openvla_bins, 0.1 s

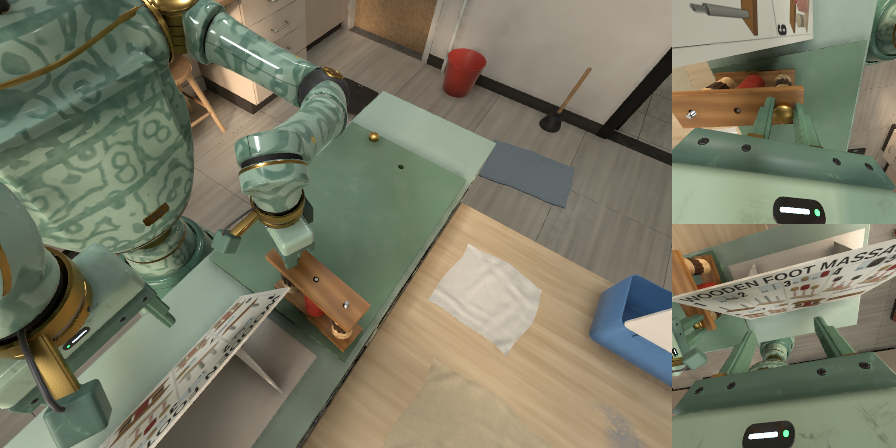R -206 126 339, -4 55 84, -58 67 -47, 80. L -83 47 569, -5 55 83, -53 -72 44, 27. Base. Camera 1552, 4 -55 -84

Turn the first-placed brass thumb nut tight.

128 128 128 128 128 128 185 128 128 128 128 128 128 1 128 128 128
